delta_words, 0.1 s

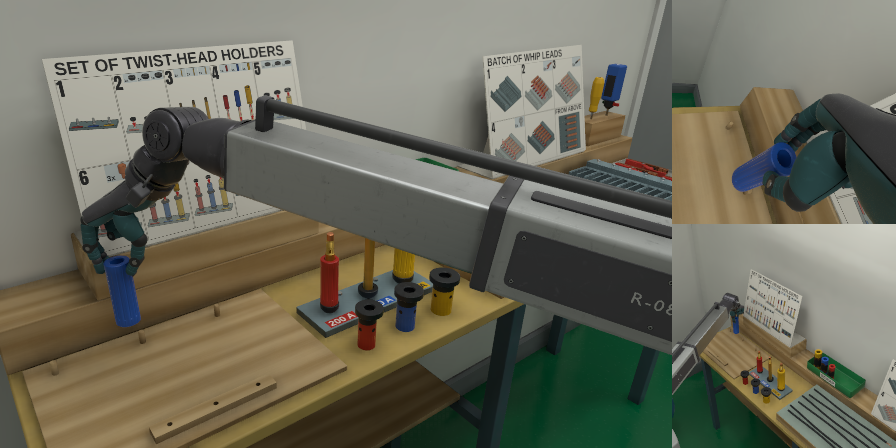R -313 400 700, 0 100 0, -98 -1 21, 29, tips 16 26 122, 23 71 123, 7 69 124, -8 28 66, -17 31 57. Base. Camera 572, 1 43 90, 100 -1 0

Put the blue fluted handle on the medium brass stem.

R right 58 up 28 away 17 cw 6 close 15t499516495i500499500m499483494r500501497l500500500 B500500500
